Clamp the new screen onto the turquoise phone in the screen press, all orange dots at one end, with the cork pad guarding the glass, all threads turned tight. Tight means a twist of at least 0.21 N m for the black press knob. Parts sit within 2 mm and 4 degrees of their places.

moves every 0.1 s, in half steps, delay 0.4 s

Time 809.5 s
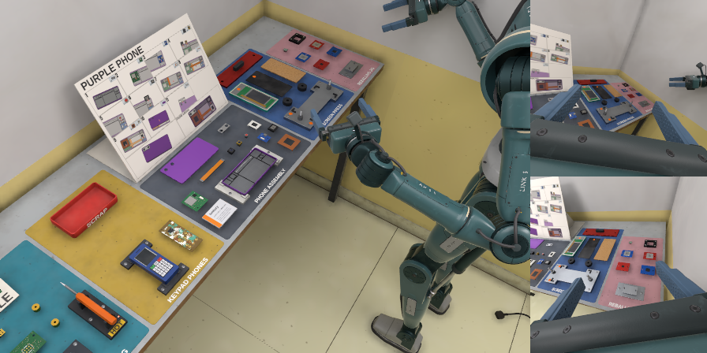C548 R607695593416550519519495598110e693704530 L555681467476507597596488525110e635692383

hold
B501501501
B502503502
B504507505
B506511507
B508514510
B510517512
B512520514
B514523516
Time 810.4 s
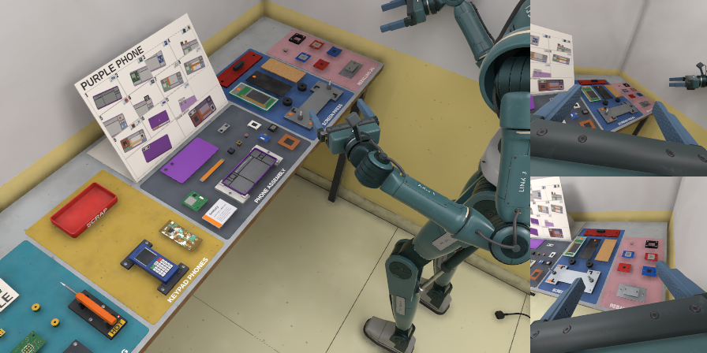C548 R604695591415550518518495598110e689704530 L553681465475507597596488526110e634692381

B515526518
B517529520
B518531521
B519533523
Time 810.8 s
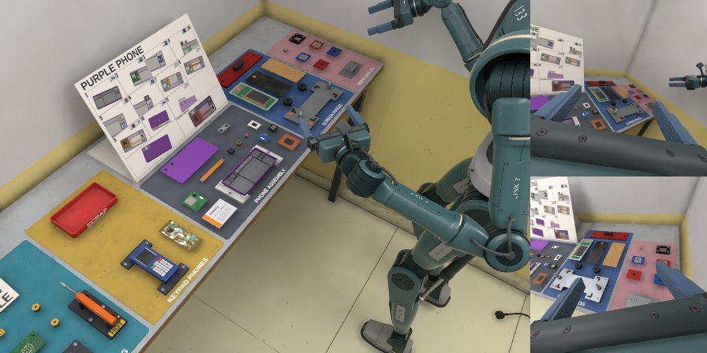C548 R590695585415550515514495599110e677704526 L545681457471507595595488530110e628692376

B519534524
B520535525
B522538526
B522539526
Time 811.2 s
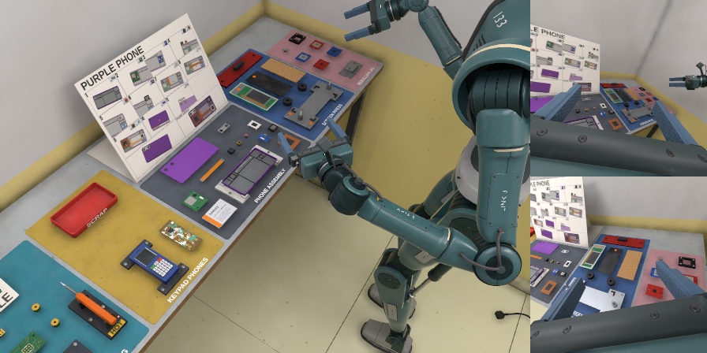C548 R569695574414550509508495600110e659704520 L531681444465507593593488536110e619692367

B522539526
B522539527
B522539527
B522538527
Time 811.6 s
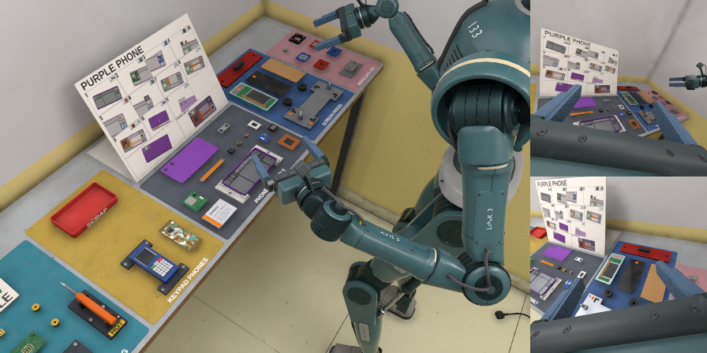C548 R543695558413550503500495600110e637704512 L516681425458507590590488543110e609692355

B522538527
B522537526
B521536525
B520534524
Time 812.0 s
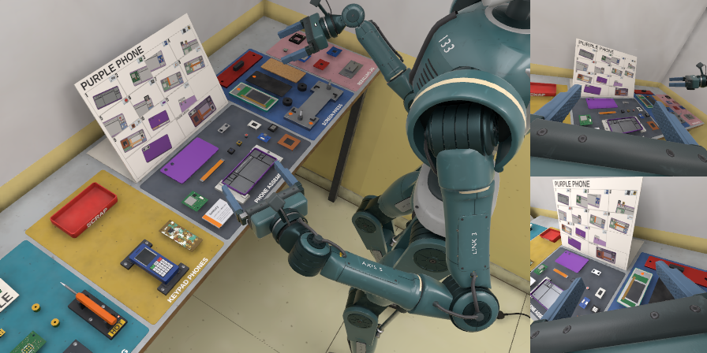C548 R518695539414550496492495600110e615704501 L502681404451507587586488550110e600692343

B518533522
B517530521
B516528520
B515526518
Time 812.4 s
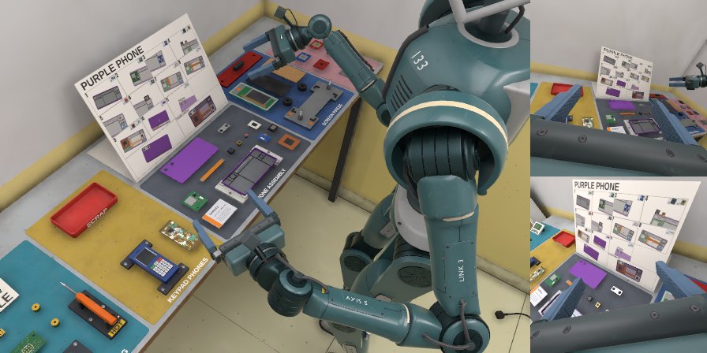C548 R495695519414550489484495599110e595704489 L489681384444507583582488556110e593692330

B514523515
B512519513
B510516512
B508514510
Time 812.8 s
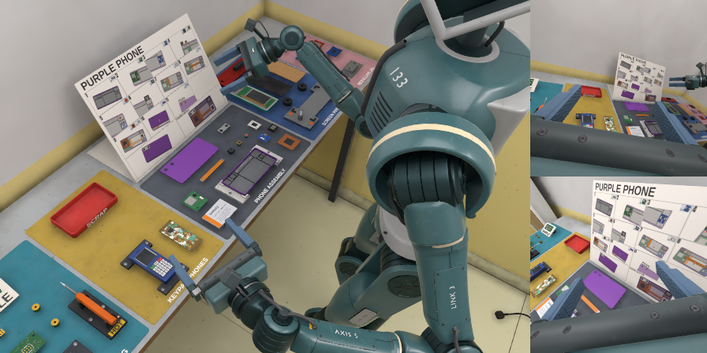C548 R476695500415550483477495597110e580704478 L480681365438507578578488562110e588692320

B505510507
B503507504
hold
hold
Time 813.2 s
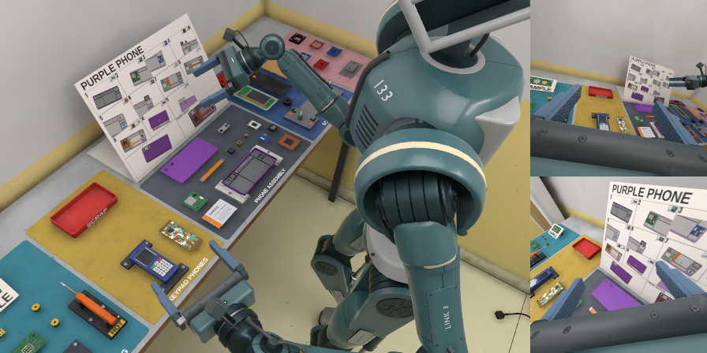C548 R467695491416550480474495596110e571704472 L476681355436507576575488565110e585692314

hold
hold
hold
R511510517499506497474
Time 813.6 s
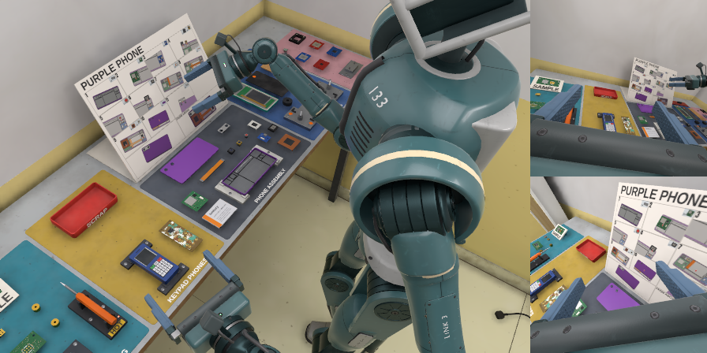C548 R465695487416550479473495596110e570704470 L475681352435507576575488565110e584692312

R525520538499516497500
R539534564498526495500
R549546583496532492500
R558552594496536492500
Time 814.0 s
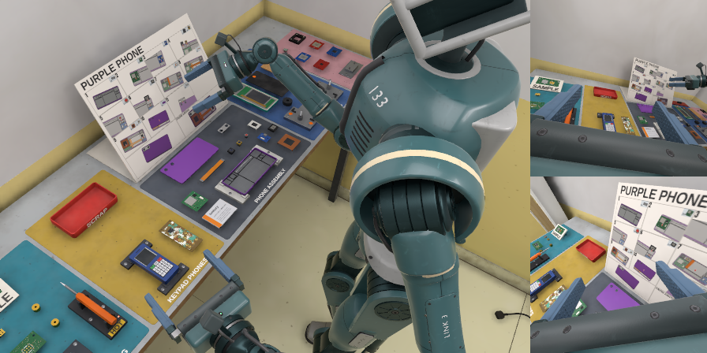C548 R466695489416551480475495597106e571704470 L475681352435507576575488565110e584692312

R561552598496538492500
R563552598497540490500e532502492
R563554598497540490500e527502495
R565554599497540490500e518502496
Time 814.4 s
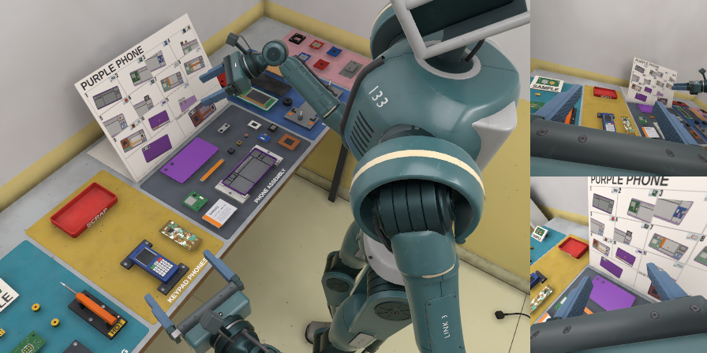C548 R475703503416554496493498600084e579705468 L475681352435507576575488565110e584692312

R566554597496540492500
R565554599496538492500e486500485
R562558596497536490500e472498488
R546566580496530492500e480498502
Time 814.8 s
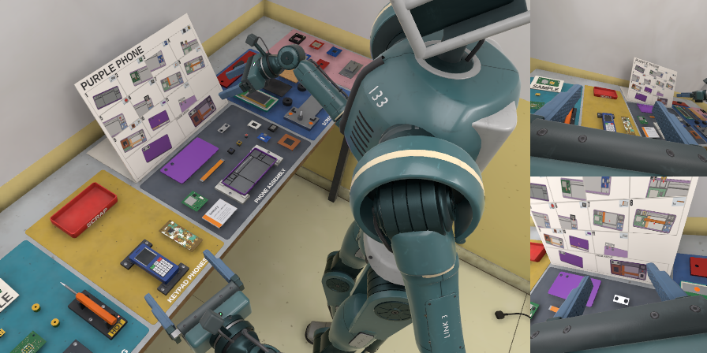C548 R490716527423560521526500596084e584706466 L475681352435507576575488565110e584692312

R531570564498520495500
R513556541501510498500
R500538519501504498500
R495524507
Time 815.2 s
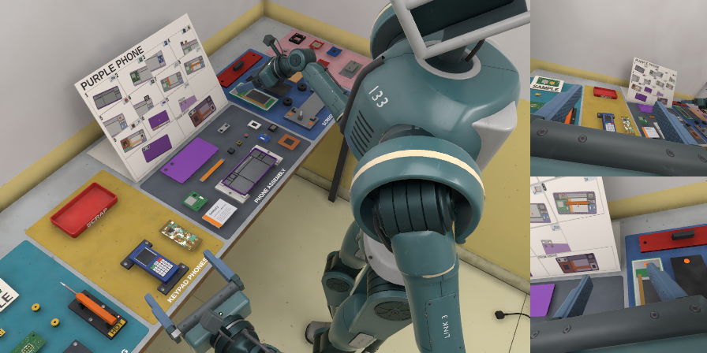C548 R503729547434565538551501586084e581706465 L475681352435507576575488565110e584691312

R497514503
hold
hold
hold
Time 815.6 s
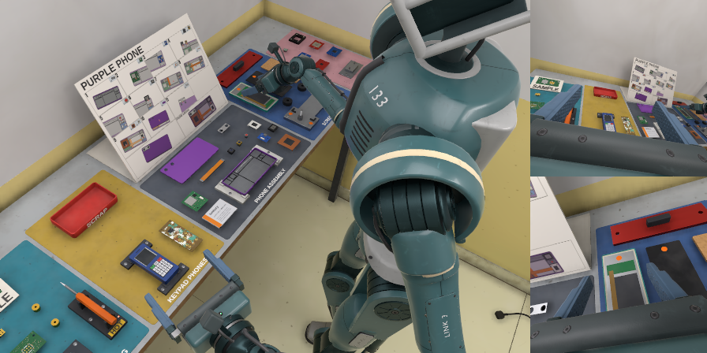C548 R505739553437566541555500584084e580705468 L475681352435507576575488565110e584691312

R496514501
R492528504502500501500
R494528504
R497522501
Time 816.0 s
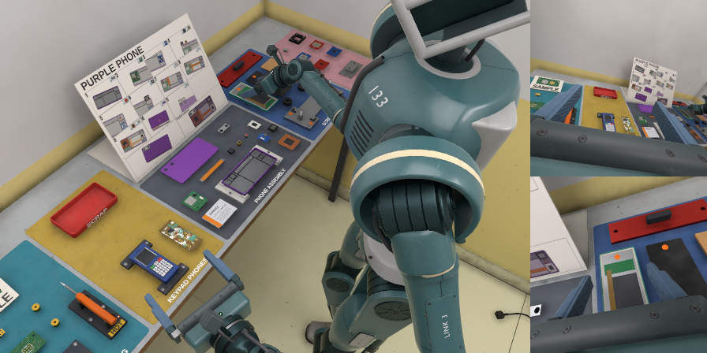C548 R505740554437566541555500584084e580705468 L475681352435507576575488565110e584691312

R500512500
R500504500
hold
hold
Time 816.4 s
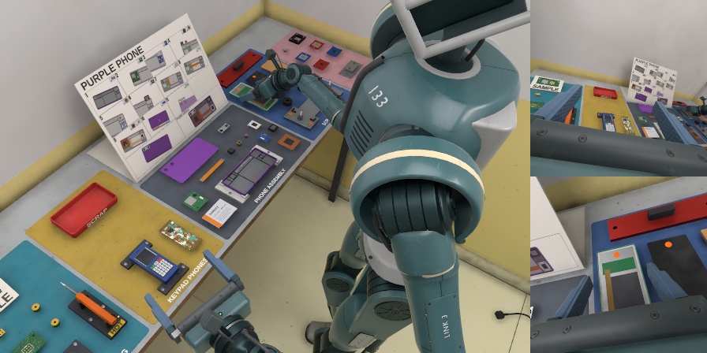C548 R504745554437565542555499584084e579705468 L475681352435507576575488565110e584691312

R500498500500500500484
hold
R500500500
hold
R500490500500496500500
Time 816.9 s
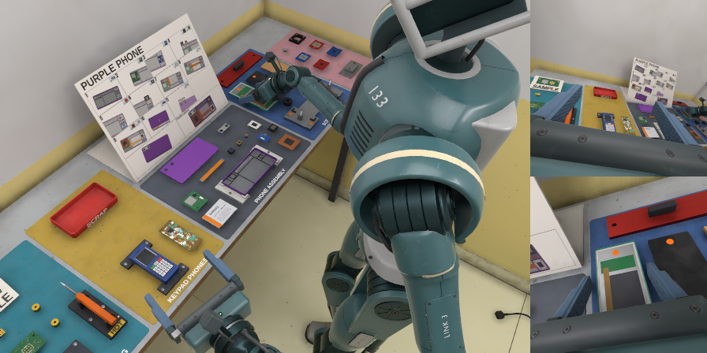C548 R503745554437565542555499584076e579705468 L475681352435507576575488565110e584691312

R499470497500490500494
R508450494500474500500e540498537
R527440490500452500500
R548448485500436500500
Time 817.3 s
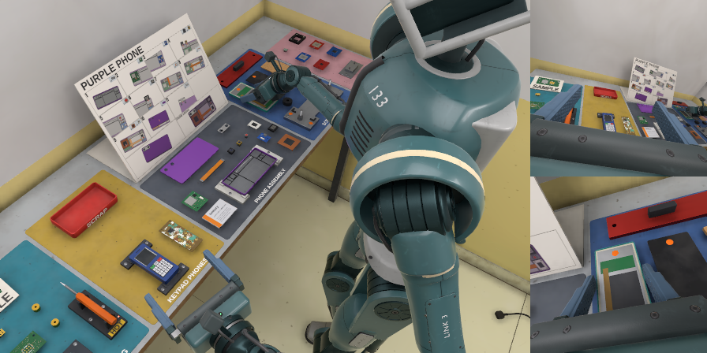C548 R503744554436566540553499585072e580705469 L475681352435507576575488565110e584691312

R564468480500428500500
R576486478500426500500
R584496478500426500500
R588498480499424502500
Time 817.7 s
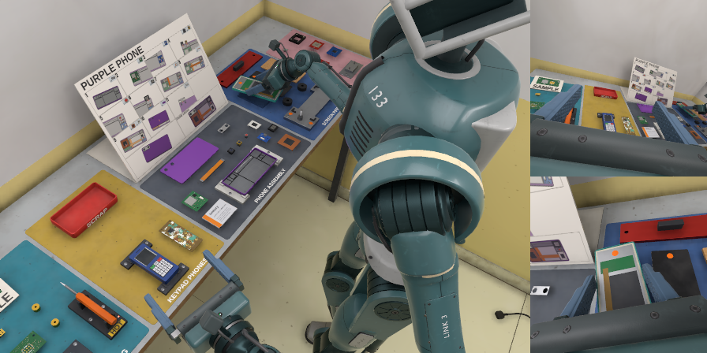C548 R511733552426566514519499598072e592703481 L475681352435507576575488565110e584691312

R589500482499426502500
R591500483500426500500
R593498484500426500500
R592506486500434500500
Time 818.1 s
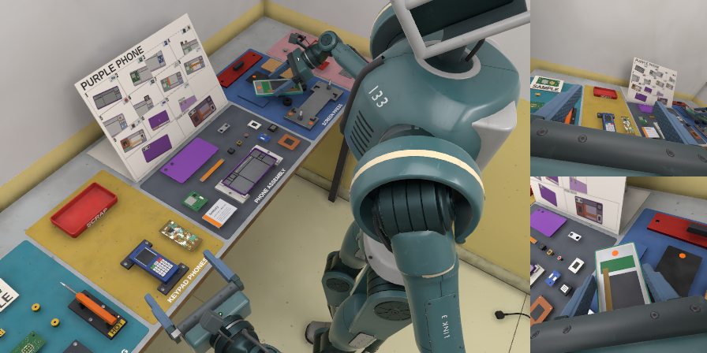C548 R528732547430566473464499593072e605696496 L475681352435507576575488565110e584691312

R587522488500448500500e513462541
R564532493500466500500e511472529
R533534497500484500500e498486516
R511530500e492498506
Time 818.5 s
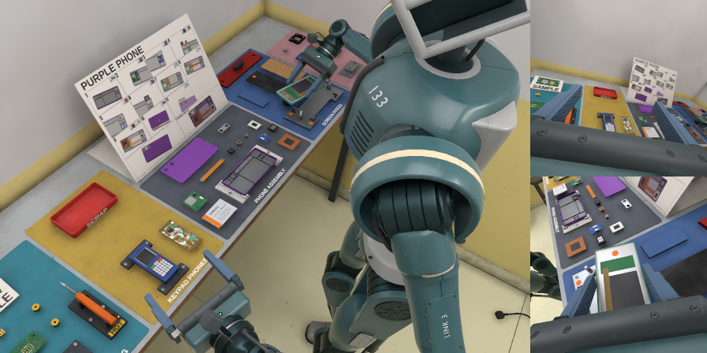C548 R546732544449566445426499567072e609686509 L475681352435507576575488565110e584691312

R502520501
R500510500500500500500
hold
hold
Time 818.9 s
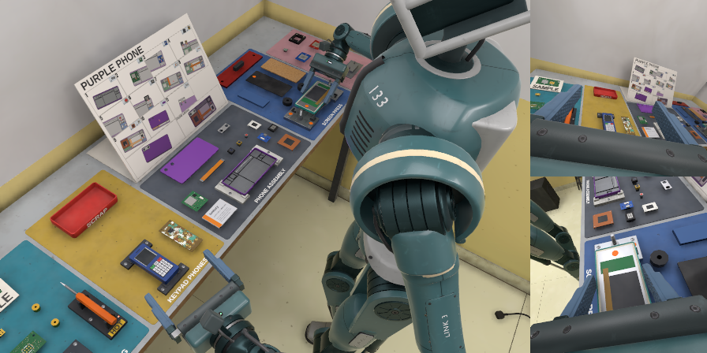C548 R554740543458566437416499555072e609683513 L475681352435507576575488565110e584691312

hold
R499504502
R499510502501502498500
R497512501
R498510499
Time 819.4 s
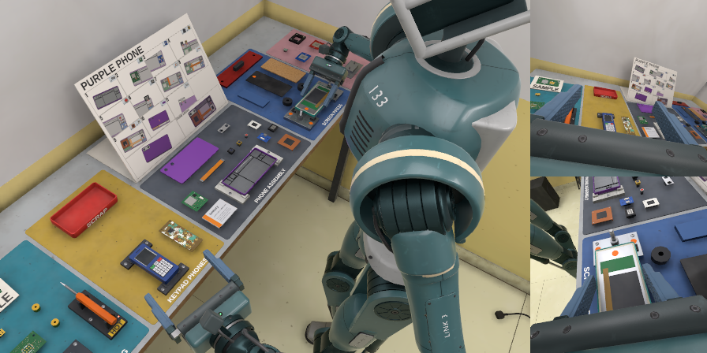C548 R554741543458565437416499555072e609683513 L475681352435507576575488565110e584691312

R500508500
R500506500
R500504500
hold
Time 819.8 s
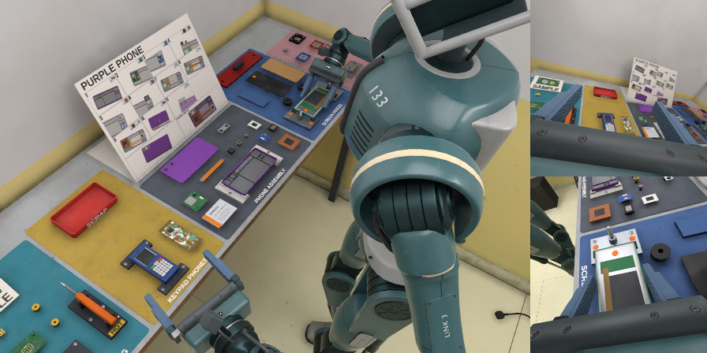C548 R554743543458566437417500555072e607683513 L475681352435507576575488565110e584691312

hold
R500500500500500500510
hold
hold
hold
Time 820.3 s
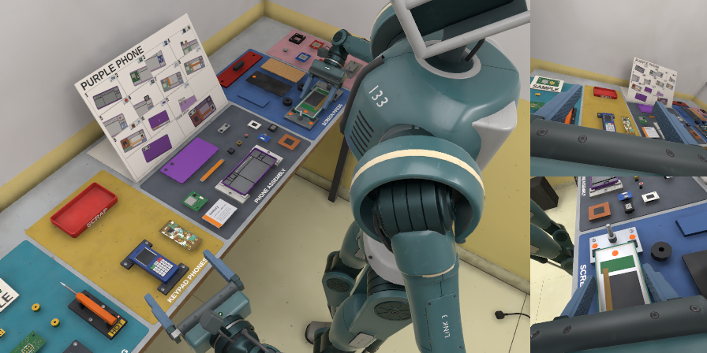C548 R554744543458566437417500555072e607683513 L475681352435507576575488565110e584691312

R497490501500504500500
R495468502500512500500
R478458514499528502500
R455464531499552502500
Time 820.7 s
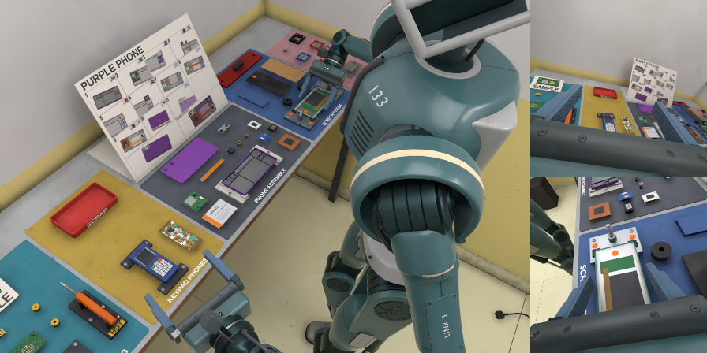C548 R554744543458566437417500555082e607683513 L475681352435507576575488565110e584691312

R437478541499568502500
R430492550499576502500
R428498553499578504500
R430500554499578504500
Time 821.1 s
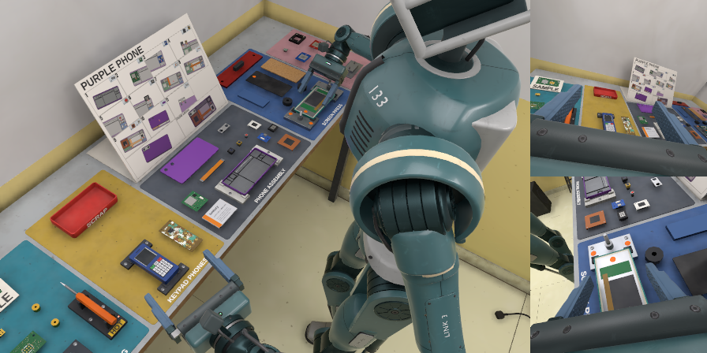C548 R549736547445566448431499572082e611685509 L475681352435507576575488565110e584691312

R432504555499580502500
R434504555499580502500
R441510554499576502500
R447520549499570502500
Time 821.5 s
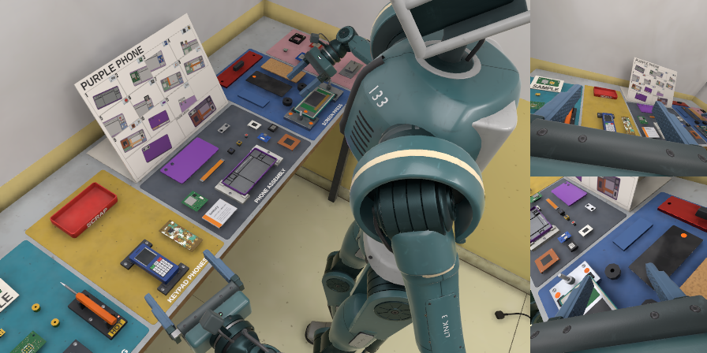C548 R536735556426564481475499597082e610693499 L475681352435507576575488565110e584691312

R457526538499556502500
R472526524502536501500
R485524512502520501500
R492518506500510500500
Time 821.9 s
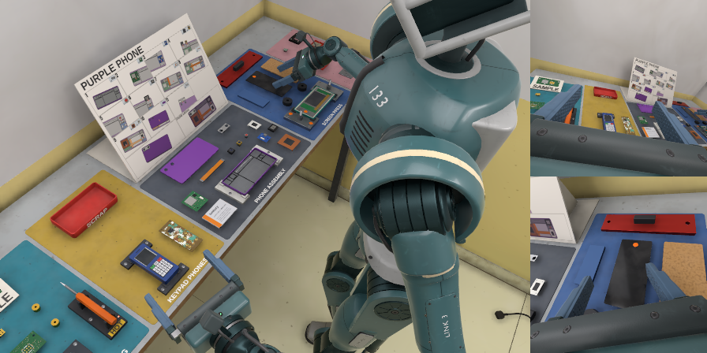C548 R521738569428563529538500593082e600700489 L475681352435507576575488565110e584691312

R497510503
R499504502
hold
hold
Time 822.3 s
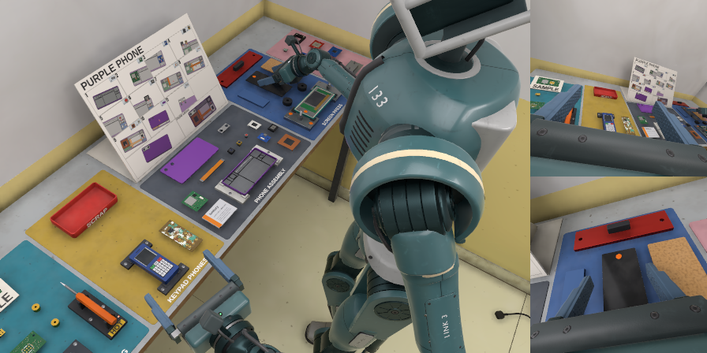C548 R517742573434562542554500584082e592702485 L475681352435507576575488565110e584691312

R497506501
R497510503503500499500
R497510503
R497508501
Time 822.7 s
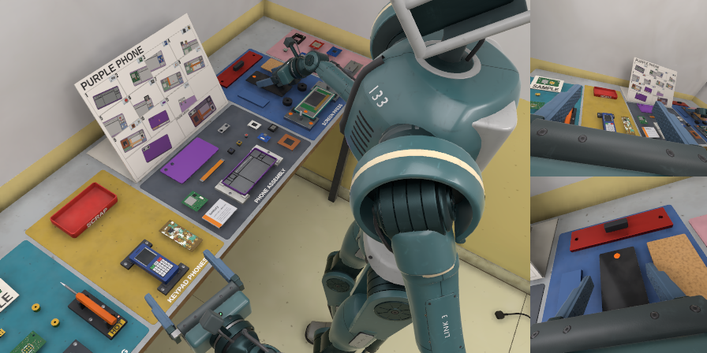C548 R517743573434562543555500584082e591702485 L475681352435507576575488565110e584691312

R500506500
hold
hold
hold
